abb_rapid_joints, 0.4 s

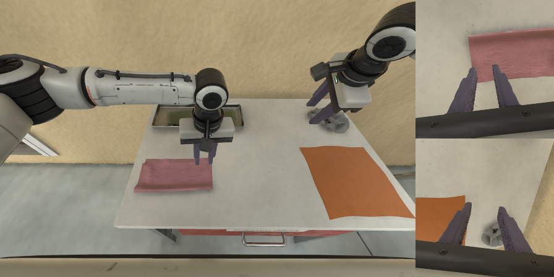R joints 110 61 -107 110 80 -80 -36, 512 -325 992, 33 -12 -93, 94 -5 34, 50. L joints 88 13 -95 97 87 -89 -89, 403 13 890, 0 7 -100, -11 99 7, 30. Torso joints 366. Base. Head 0 52. Camera 145 0 1328, 62 0 -79, 0 -100 0
T_ROB_R: MoveAbsJ [110.2,60.8,-106.7,110.1,79.9,-80.1,-35.9], vmax, fine, tool0;
T_ROB_R: g_MoveTo 50.0;
T_ROB_L: MoveAbsJ [87.5,13.0,-94.9,97.5,86.7,-88.9,-89.0], vmax, fine, tool0;
T_ROB_L: g_MoveTo 29.9;
Set_torso [365.8];
Set_base [0.0,0.0,0.0];
Set_head [0.1,51.9];

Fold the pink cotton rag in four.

T_ROB_R: MoveAbsJ [110.2,67.3,-108.7,105.8,73.5,-76.0,-35.4], vmax, fine, tool0;
T_ROB_L: MoveAbsJ [85.3,9.2,-96.8,94.5,84.4,-87.7,-91.0], vmax, fine, tool0;
Set_head [0.1,52.1];
